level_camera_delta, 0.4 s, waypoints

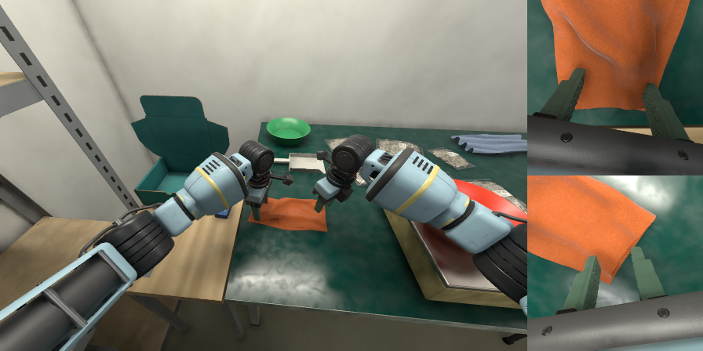R 183 460 375, -9 99 9, 82 2 57, 35. L -8 501 395, 5 100 -1, -32 1 -95, 64. Base. Head 5 42. Camera 517, 0 67 74, 100 0 0

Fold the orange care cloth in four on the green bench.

R500517500500554501497 L499502501500500500499
